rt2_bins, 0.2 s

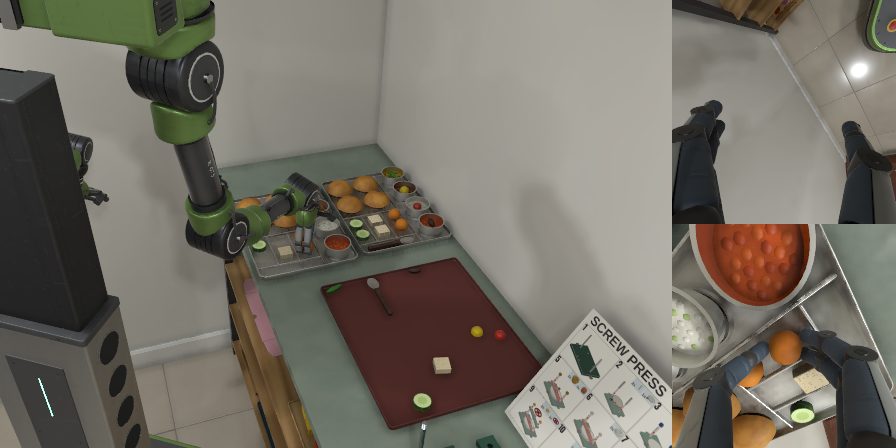R 539 -304 877, 0 0 -100, -100 -7 0, 32, tips 0 -25 146, 12 25 146, -12 23 147. L 414 294 927, 37 7 -93, -93 11 -36, 126, tips 0 75 145, 12 -74 147, -12 -74 147. Base. Camera -820 -727 2002, 78 20 -59, 26 -96 3

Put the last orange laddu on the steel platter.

0 128 128 127 128 128 128 198 128 127 128 128 128 128 128 128 128 128 128 128 128 128 128 0 128 128 128 128 128 128 128 128 128 128 128 128
